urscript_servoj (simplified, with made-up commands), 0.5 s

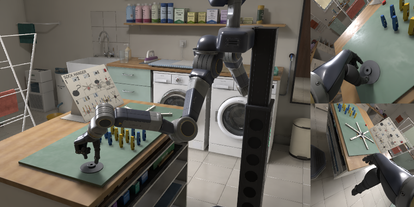R joints 106 43 -50 111 86 -116 -53, 270 -400 173, 0 0 -100, 71 71 0, 96, tips 15 -12 123, 21 106 124, 4 106 125, -13 107 122, -28 104 102. L joints 79 47 -38 65 58 -82 -54, 434 568 58, 1 0 -100, -98 22 -1, 30, tips 15 -16 124, 15 -77 125, 6 -44 74, -10 -40 66, -22 -39 60. Torso joints 614. Base. Camera -248 1390 603, 42 -86 -30, -90 -43 -1
right: servoj([1.8564, 0.7544, -0.8710, 1.9381, 1.4989, -2.0163, -0.9237])
right: rq_move(0)
right: set_thumb([0.015, -0.012, 0.123])
right: set_index([0.021, 0.106, 0.124])
right: set_middle([0.004, 0.106, 0.125])
right: set_ring([-0.013, 0.107, 0.122])
right: set_little([-0.028, 0.104, 0.102])
left: servoj([1.3734, 0.8158, -0.6657, 1.1403, 1.0159, -1.4261, -0.9482])
left: rq_move(177)
left: set_thumb([0.015, -0.016, 0.124])
left: set_index([0.015, -0.077, 0.125])
left: set_middle([0.006, -0.044, 0.074])
left: set_ring([-0.010, -0.040, 0.066])
left: set_little([-0.022, -0.039, 0.060])
set_torso([0.614])
set_base([0.000, 0.000, 0.0000])

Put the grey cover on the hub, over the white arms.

left: servoj([1.3729, 0.8094, -0.6670, 1.1366, 1.0092, -1.4159, -0.9546])
left: rq_move(176)
left: set_little([-0.021, -0.039, 0.060])
set_base([0.000, 0.000, 0.0001])
